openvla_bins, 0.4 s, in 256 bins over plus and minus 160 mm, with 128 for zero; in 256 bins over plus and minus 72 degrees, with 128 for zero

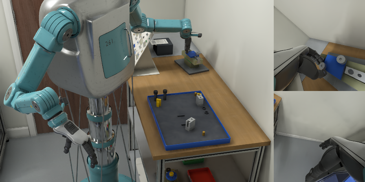R -188 217 1176, 1 85 52, 86 26 -44, 96, tips 15 -12 123, 21 106 124, 4 106 125. L 311 -256 2205, 1 85 52, -16 52 -84, 29, tips 15 -25 124, 24 -69 126, 6 -70 125. Base. Camera 1888, -1 -85 -52

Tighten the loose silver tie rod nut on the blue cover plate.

128 128 128 128 128 128 255 128 128 128 128 128 128 128 128 128 128 128 128 128 128 128 57 128 125 128 128 131 128 128 133 128 128 128 128
